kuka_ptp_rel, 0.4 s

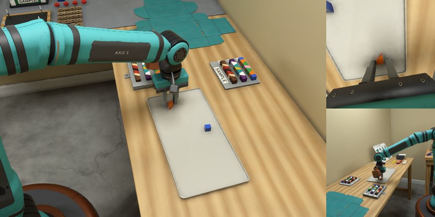R joints 1 4 110 0 66 -73, 666 -8 26, 0 0 -100, -95 30 0, 28. Camera 215 -580 758, 41 55 -73, 80 -60 0

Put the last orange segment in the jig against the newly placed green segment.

PTP_REL {A1 0.00, A2 0.11, A3 -0.13, A4 -0.01, A5 0.06, A6 0.01}
GRIP(13.1)
